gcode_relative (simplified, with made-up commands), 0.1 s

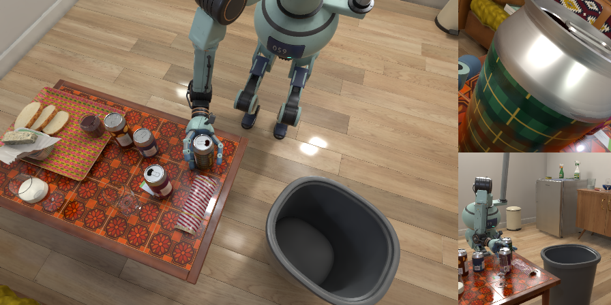R 587 -139 553, 92 35 -17, 35 -94 -2, 107, tips 0 -63 147, 53 31 147, -53 31 147. Camera 901 53 1338, -43 -13 -89, -33 94 3

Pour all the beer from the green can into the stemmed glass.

G91 G1 X0.0 Y0.0 Z0.0 A0.0 B0.0 C0.0 S104.6
M100 (thumb) 0.0 -1.2 0.0
